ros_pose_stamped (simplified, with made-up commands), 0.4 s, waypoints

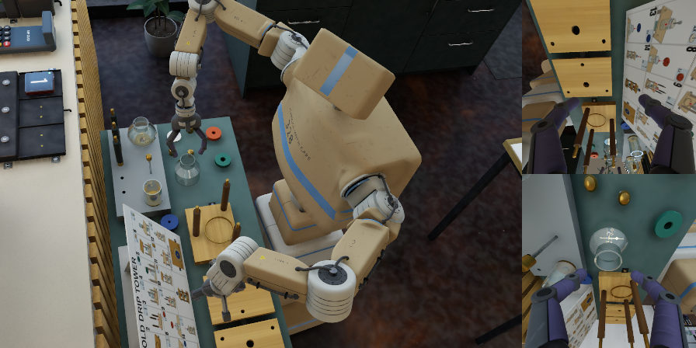R 346 -240 107, 4 34 -94, -99 11 0, 66, tips 0 -41 146, 0 41 147. L 412 262 178, -2 -17 -98, 99 -11 0, 90, tips 0 53 146, 0 -53 146. Base. Camera 614 665 1436, -29 -47 -83, -93 35 13
right_pose: {position: {x: 0.3462, y: -0.2398, z: 0.1067}, orientation: {x: -0.656, y: 0.734, z: 0.117, w: 0.132}}
right_gripper: {position: 0.0655}
right_thumb: {thumb_x: 0.0000, thumb_y: -0.0415, thumb_z: 0.1459}
right_index: {index_x: 0.0000, index_y: 0.0407, index_z: 0.1466}
left_pose: {position: {x: 0.4124, y: 0.2625, z: 0.1784}, orientation: {x: 0.742, y: 0.664, z: -0.065, w: 0.057}}
left_gripper: {position: 0.0897}
left_thumb: {thumb_x: 0.0000, thumb_y: 0.0530, thumb_z: 0.1461}
left_index: {index_x: 0.0000, index_y: -0.0533, index_z: 0.1465}
base: {forward: 0.0000, left: 0.0000, turn_left: 0.000}

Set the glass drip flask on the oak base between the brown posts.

right_pose: {position: {x: 0.3487, y: -0.2387, z: 0.0634}, orientation: {x: -0.656, y: 0.733, z: 0.117, w: 0.132}}
right_gripper: {position: 0.0660}
right_thumb: {thumb_x: 0.0000, thumb_y: -0.0420, thumb_z: 0.1458}
right_index: {index_x: 0.0000, index_y: 0.0412, index_z: 0.1465}
left_pose: {position: {x: 0.4123, y: 0.2626, z: 0.1783}, orientation: {x: 0.742, y: 0.664, z: -0.066, w: 0.058}}
left_gripper: {position: 0.0898}
left_thumb: {thumb_x: 0.0000, thumb_y: 0.0532, thumb_z: 0.1460}
left_index: {index_x: 0.0000, index_y: -0.0530, index_z: 0.1461}
base: {forward: 0.0002, left: 0.0001, turn_left: 0.000}
